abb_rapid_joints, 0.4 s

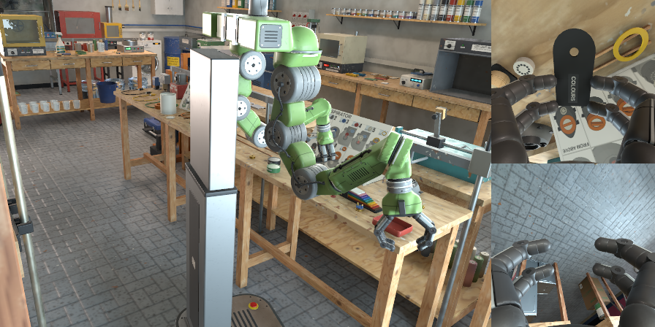R joints 72 -8 43 97 117 152 84, 215 -612 1019, 10 -29 -95, 76 -59 26, 50, tips 18 -33 132, 18 33 132, -18 33 132, -18 -33 132. L joints 3 -16 46 84 43 -123 -69, 510 217 925, 26 2 -97, 30 95 10, 37, tips 18 27 131, 18 -26 130, -18 -26 130, -18 26 130. Torso joints 778. Base. Camera -502 -1276 1574, 35 86 -37, 93 -36 5
T_ROB_R: MoveAbsJ [71.9,-7.8,43.3,96.9,116.9,151.6,84.1], vmax, fine, tool0;
T_ROB_R: g_MoveTo 49.8;
T_ROB_R: Set_thumb [18.2,-33.1,132.2];
T_ROB_R: Set_index [18.4,32.7,131.8];
T_ROB_R: Set_middle [-18.4,32.7,131.9];
T_ROB_R: Set_ring [-18.4,-33.4,132.3];
T_ROB_L: MoveAbsJ [3.1,-15.8,46.4,83.5,42.7,-122.8,-68.8], vmax, fine, tool0;
T_ROB_L: g_MoveTo 37.2;
T_ROB_L: Set_thumb [18.4,26.8,130.6];
T_ROB_L: Set_index [18.4,-26.5,130.4];
T_ROB_L: Set_middle [-18.4,-26.4,130.4];
T_ROB_L: Set_ring [-18.4,26.2,130.3];
Set_torso [777.8];
Set_base [0.0,0.0,0.0];

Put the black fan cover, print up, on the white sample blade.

T_ROB_R: MoveAbsJ [71.9,-8.0,43.5,97.1,116.8,151.7,84.1], vmax, fine, tool0;
T_ROB_R: g_MoveTo 50.1;
T_ROB_R: Set_index [18.4,33.4,131.6];
T_ROB_R: Set_middle [-18.4,32.4,132.1];
T_ROB_R: Set_ring [-18.4,-33.2,132.2];
T_ROB_L: MoveAbsJ [3.3,-15.9,46.4,83.6,42.8,-122.8,-68.9], vmax, fine, tool0;
T_ROB_L: g_MoveTo 22.8;
T_ROB_L: Set_thumb [18.4,15.3,125.0];
T_ROB_L: Set_index [18.4,-7.6,122.3];
T_ROB_L: Set_middle [-18.4,-7.5,121.3];
T_ROB_L: Set_ring [-18.4,8.2,122.2];
Set_base [0.1,-14.3,0.0];
